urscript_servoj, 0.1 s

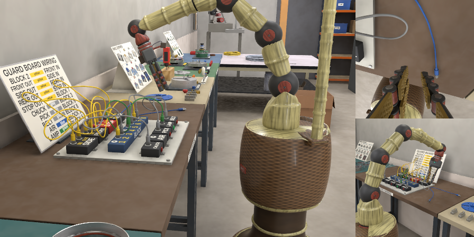R joints 24 20 21 73 0 91 -21, 527 -214 995, -38 17 -91, -8 -99 -15, 24. Torso joints 91. Base. Camera 851 1497 1322, -22 -94 -27, -97 23 1
servoj([0.4106, 0.3474, 0.3596, 1.2670, 0.0047, 1.5881, -0.3578])
rq_move(209)
set_torso([0.091])
set_base([0.000, 0.000, 0.0000])

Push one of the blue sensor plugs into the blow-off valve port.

servoj([0.4580, 0.4772, 0.3352, 1.1801, -0.0589, 1.7218, -0.4956])
